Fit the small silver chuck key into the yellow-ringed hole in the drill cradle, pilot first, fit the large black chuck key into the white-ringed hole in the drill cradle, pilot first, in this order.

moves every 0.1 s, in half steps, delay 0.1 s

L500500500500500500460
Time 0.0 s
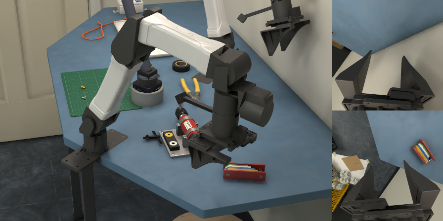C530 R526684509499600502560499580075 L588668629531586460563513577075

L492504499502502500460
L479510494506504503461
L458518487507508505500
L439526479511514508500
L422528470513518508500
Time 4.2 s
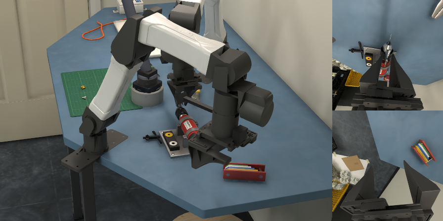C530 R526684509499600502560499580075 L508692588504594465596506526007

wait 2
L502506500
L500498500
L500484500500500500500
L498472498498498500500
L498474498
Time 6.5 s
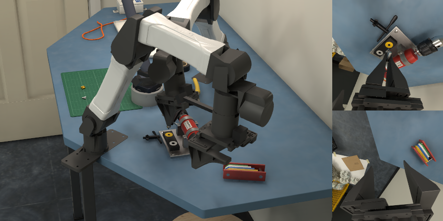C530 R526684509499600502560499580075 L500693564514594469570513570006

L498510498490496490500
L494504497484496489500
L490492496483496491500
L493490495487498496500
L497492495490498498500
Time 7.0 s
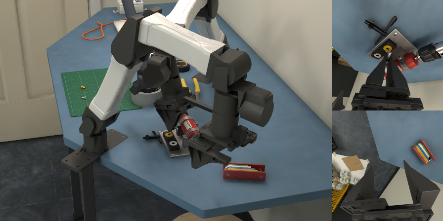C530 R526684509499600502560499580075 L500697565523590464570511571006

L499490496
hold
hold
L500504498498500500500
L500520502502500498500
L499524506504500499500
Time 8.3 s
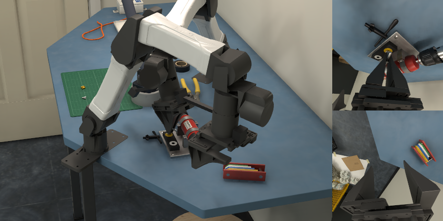C530 R526684509499600502560499580075 L500699565523590463570511571006

L498506500
hold
hold
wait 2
R491498507500494500500 L498500502500500500496
R481498517498486498500 L498490500
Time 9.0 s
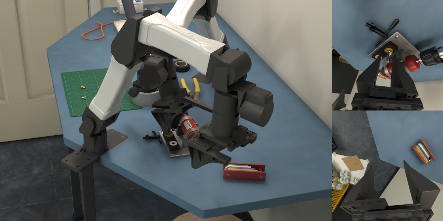C530 R526684509499600502560499580075 L500698564523590462570512571028

R458496529496476497500 L502478498
R440490540494466497500 L502466498
R429486547494460497500 L498466498502510500500
R422488551494456497500 L496466499504520499500
R427492548496458497500 L489458496502536500500
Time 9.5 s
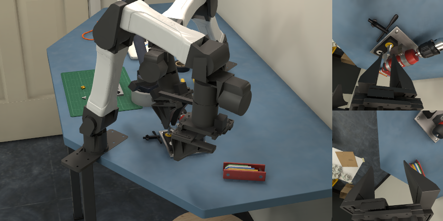C530 R512683518499600501539500592075 L500693564522590462572511568024

R436496544496462497500 L485456493500552500500
R449498534498472500500 L486476502502568498500
R463496526498480502500 L483492505503578496500
R477496514498488502500 L479492504497582495500
L477488504493586495500
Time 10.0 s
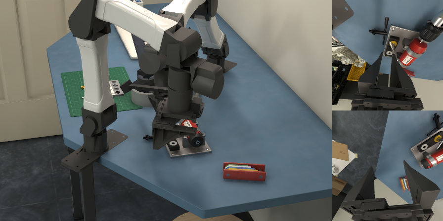C530 R500682527499600500516500599075 L496690565503591459597506522024

L479486503489586494500
L477494504489588494500
L474512508491588492500
L472526509495590491500
L474520510497588491500
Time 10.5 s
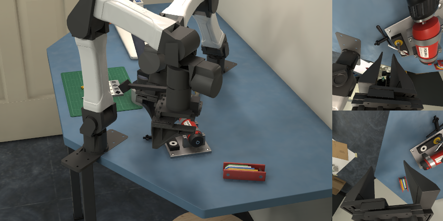C530 R499682528499600500516500599075 L491693566477590463582498443024

L476514508499584494500
L479520506499576494500
L481526507499564496500
L491524507501546496500
L498516502502532498500
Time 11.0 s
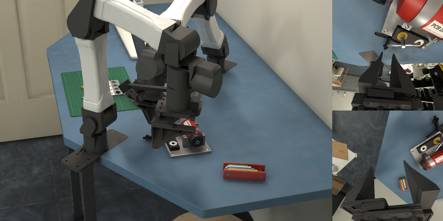C530 R499682528499600500516500599075 L487695567463590477538492408024

hold
L498506502502508500500
hold
hold
L500522502503502496500
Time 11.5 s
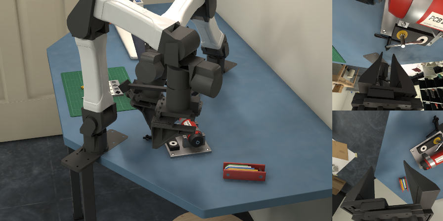C530 R499682528499600500516500599075 L487695567461590479531492405024

L498538502501502494500
L502550500501502492500
L502554502503504492500
L499552504
L497546504
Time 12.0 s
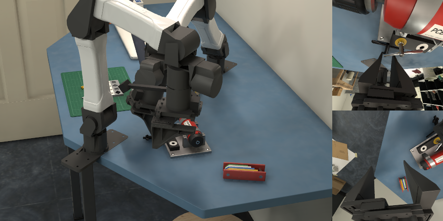C530 R499682528499600500516500599075 L487701566464591480530491405024

L498536502501502496500
L498528502
L498524502
hold
hold
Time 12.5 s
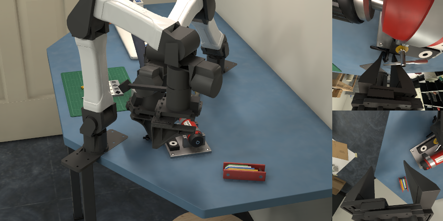C530 R499682528499600500516500599075 L487705567464591480530491405024

L500518502501502496476
hold
hold
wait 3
L496496501500500498500
L492478501498496500500
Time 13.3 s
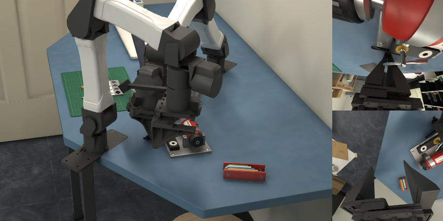C530 R499682528499600500516500599075 L487704567464591480530491405008

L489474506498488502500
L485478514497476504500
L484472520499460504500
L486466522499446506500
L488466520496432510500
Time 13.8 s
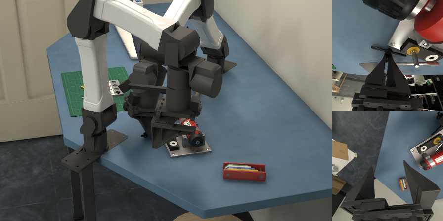C530 R499682528499600500516500599075 L484703571470592475553494415008

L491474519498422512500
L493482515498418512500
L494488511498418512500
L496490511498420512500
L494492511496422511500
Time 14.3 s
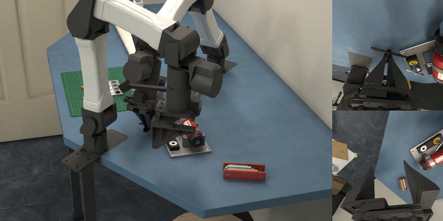C530 R499682528499600500516500599075 L484702576485591463593500462008

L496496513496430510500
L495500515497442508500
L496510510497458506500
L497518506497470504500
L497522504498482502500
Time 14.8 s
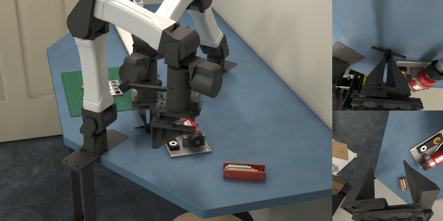C530 R499682528499600500516500599075 L483705578500591459599506513008

L499524506
hold
hold
L499524504502498498516
hold
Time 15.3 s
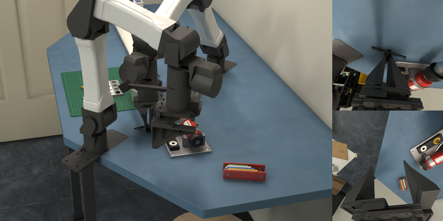C530 R499682528499600500516500599075 L483705579501591458599507516013

hold
hold
R494498501500498500460 L489520502
R494498501500498500460 L490498500500500502500
R493498503500496502460 L492472499497500504500
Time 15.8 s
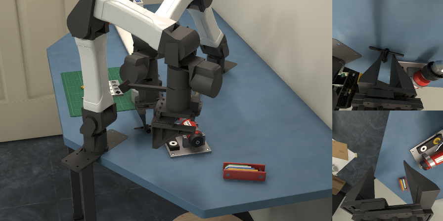C530 R499682527499600500516500599075 L484704579502591458599505516024

L498446500
L510424504497500504500
R494498501500498500460 L527412519497500504500
R493498503500498500478 L547412534499500504500
L572426539497496504500
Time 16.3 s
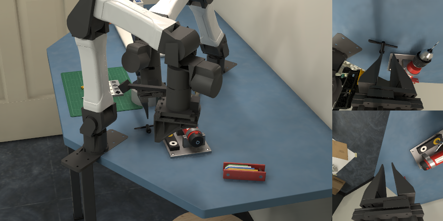C530 R499682527499600500515500599016 L488694582503591460599504516024

L596452545498494502500
L613474552500492498500
R493500505 L617484553500492498500
R495504515495498503500 L613482552500492500500
R495508530493498505500 L615480552498492500500
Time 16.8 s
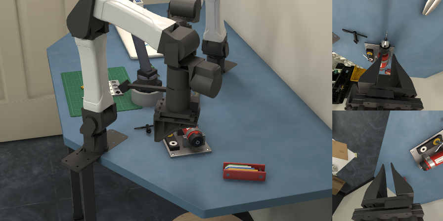C530 R499683528499600500515500599016 L513685593506591459597504524024

R495514554489494506500 L614482554500494498500
R493518576485488506500 L614488558502494498500
R491522598479484504500 L603492552504494499500
R489526612473482503500 L589494546504494499500
R486532617472482499500 L561496535
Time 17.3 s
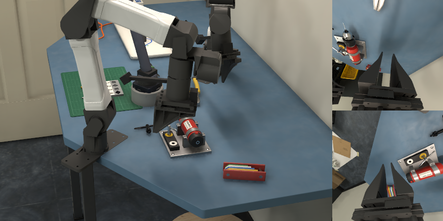C530 R498687546493599488505512599016 L541681604511591460595502531024

R487534620470480495500 L540498529502498500500
R491532624472478485500 L521498520
R495528623475478479500 L508500514
R495528613480478476500
R497526599484480477500
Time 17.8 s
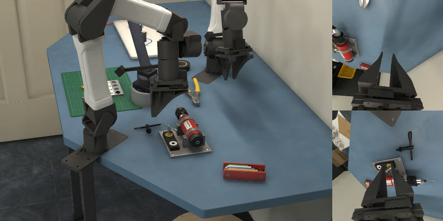C530 R495695580509593465489536593016 L548681607512591460594502533024

R503518576491486480500
R505512554496490485500
R507506532
R507504517501498494500
hold
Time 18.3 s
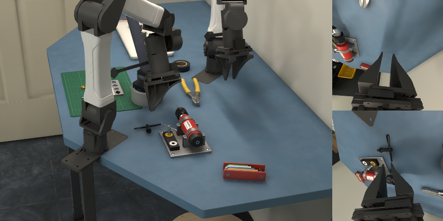C530 R495697590520590462484541590016 L548681607513591460594502533024

hold
R508512501498500498500
R509524495498500500500
R512536492498498500500
R514544488
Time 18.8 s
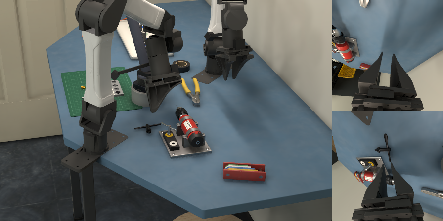C530 R496701590521590463484541590016 L548681607513591460594502533024

R515546486
R513542486
R508532487498498500500
R506524489
R504518489
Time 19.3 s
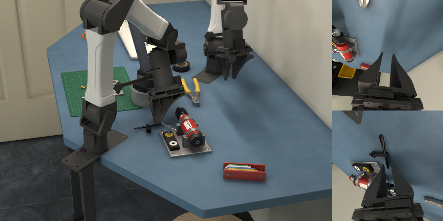C530 R498708588522590463484541590016 L548681607513591460594502533024

R504514490
hold
R502510490496500499484
hold
R503510492
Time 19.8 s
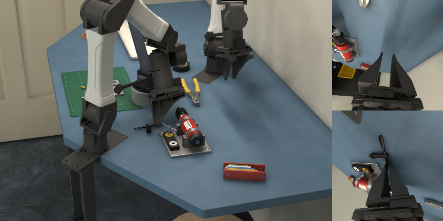C530 R498709587522590462484541590004 L548681607513591460594501533024

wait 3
R505496497
R504482499500500498500
R503464496504500499500
R503446494510502500500
R504436489520508501500
R506438479532514502500
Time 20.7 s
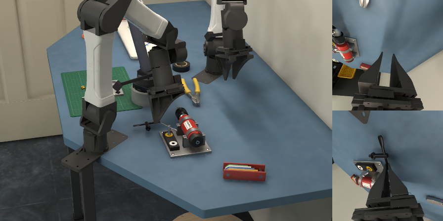C530 R498703586520591465485538591004 L548681607513591460594501533024

R510452465547516500500
R513468458556516495500
R514484452558516494500
R514490454556512495500
R518490456555508501500
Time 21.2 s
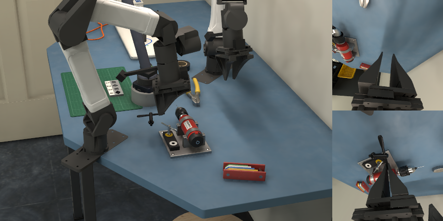C530 R502694577521598503500497600004 L548681607513591460594501533024

R522486457557508508500
R523486461561510511500
R527484462566512507500
R529482462567518497500
R531484461569526488500
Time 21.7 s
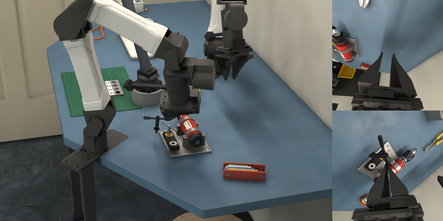C530 R507692567517588545509453588004 L548681607513591460594501533024

R531488461569536477500
R529492462564540468500
R522498467552540468500
R517506472539536472500
R512510480524526480500
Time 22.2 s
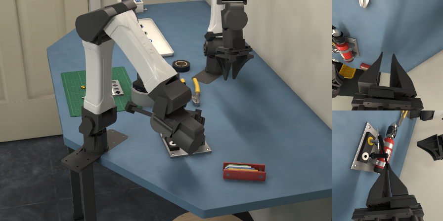C530 R514690557551545573513412545004 L548681607513591460594501533024

R506514489515516486500
R503514496
R502512500
R502508500
hold
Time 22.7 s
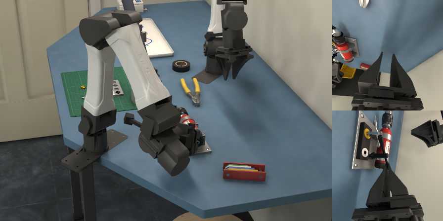C530 R515693555561536571510408538004 L548681607513591460594501533024

R500502500504502499500
hold
hold
R500504502507502505500
R499508504512502510500
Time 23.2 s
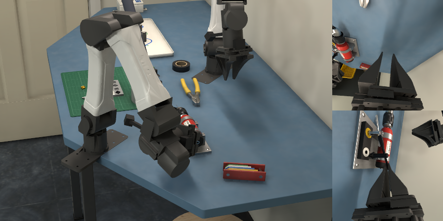C530 R515694555561536571510408537004 L548681607513591460594501533024

R499510504512502512500
R500508502510502510500
R498508500509502508500
R498510500507502507500
R494518499499498504500
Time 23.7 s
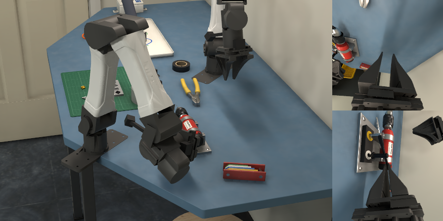C530 R515696555559535573517406531004 L548681607513591460594501533024

R490530496491494503500
R491532494489494502500
R492526497
R492526497
R492526497493498503500
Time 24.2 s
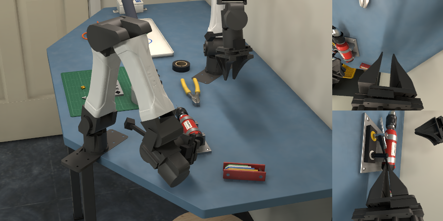C530 R515698555558536573517407532004 L548681607513591460594501533024

hold
hold
R496512499496498501513
R500498500500500500500
R500498500
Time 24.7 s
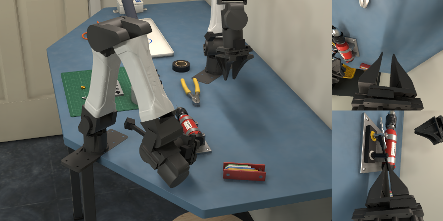C530 R515698555559535573517407531015 L548681607513591460594501533024

R498498498
R495498491
R489496484498500502500
R483478471496500501500
R480458464496500499500
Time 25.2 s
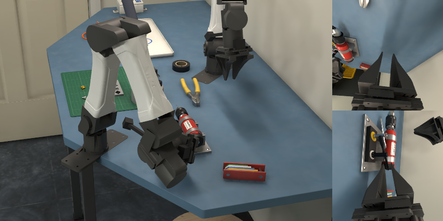C530 R513696553559536572517407532017 L548681607513591460594501533024

R478436466496500499500
R478422472496500501500
R483426479494500501500
R488442486
R493466493
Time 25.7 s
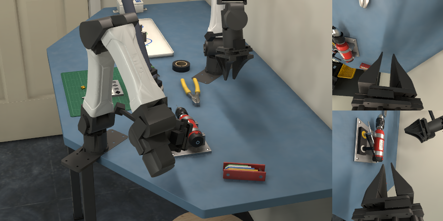C530 R509681547559537572518407533017 L548681607513591460594501533024

R497484495496500499500
hold
hold
hold
hold
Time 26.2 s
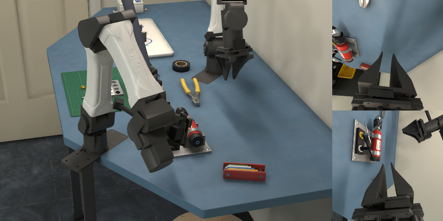C530 R509680547559537572518407533017 L548681607513591460594501533024

hold
hold
hold
hold
hold
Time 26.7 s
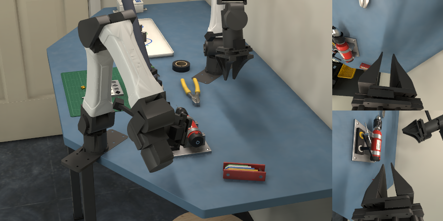C530 R509680547559537572518407533017 L548681607513591460594501533024

done
